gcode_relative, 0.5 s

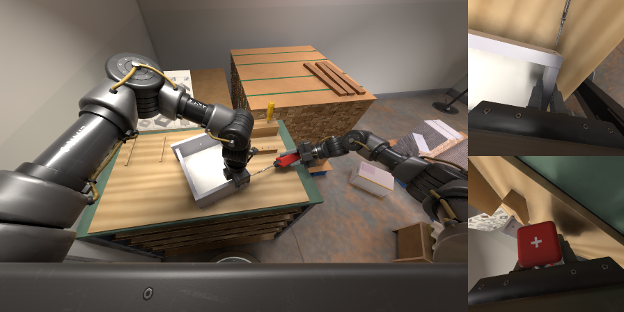R 551 -230 941, 5 88 -47, -64 -33 -69, 42. L 424 -9 957, 1 0 -100, -88 -47 0, 15. Base. Head 0 52. Camera 126 -1 1514, 61 0 -79, 0 -100 0

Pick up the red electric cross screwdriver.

T1 G91 G1 X-3.1 Y4.8 Z-2.2 A0.0 B0.0 C0.0 S31.8
T2 G91 G1 X0.0 Y0.0 Z0.0 A0.0 B0.0 C0.0 S0.0
